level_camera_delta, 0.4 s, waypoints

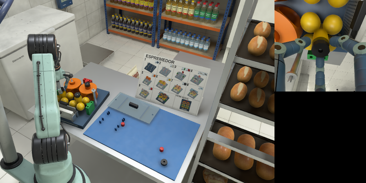R -453 873 1018, 0 100 0, -72 0 -69, 39, tips 0 -28 147, 24 13 146, -24 13 147. Base. Camera 1022, 0 66 75, 100 -1 0

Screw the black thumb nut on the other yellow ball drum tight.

R500500500501405500490t500505500i496498501m505498500
